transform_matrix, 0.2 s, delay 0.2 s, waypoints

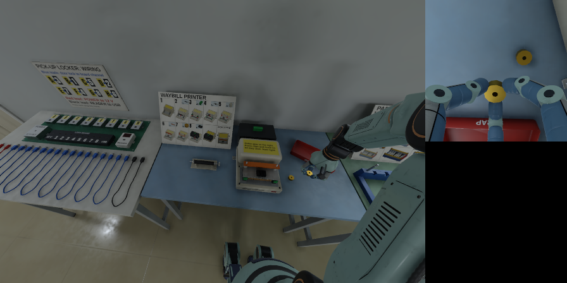R 394 -207 84, 0 1 -100, 86 51 0, 20, tips 0 -19 146, 15 8 146, -16 8 146. Base. Camera 50 217 692, 63 6 -78, 9 -100 0
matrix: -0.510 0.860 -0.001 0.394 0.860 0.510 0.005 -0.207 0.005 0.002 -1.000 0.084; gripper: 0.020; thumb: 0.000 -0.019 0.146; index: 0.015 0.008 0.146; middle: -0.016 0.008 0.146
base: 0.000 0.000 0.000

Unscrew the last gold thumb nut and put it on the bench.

matrix: 0.009 1.000 -0.002 0.392 1.000 -0.009 0.004 -0.243 0.004 -0.002 -1.000 0.032; gripper: 0.005; thumb: 0.000 -0.010 0.142; index: 0.007 0.001 0.141; middle: -0.008 0.002 0.143
base: -0.001 0.000 0.000
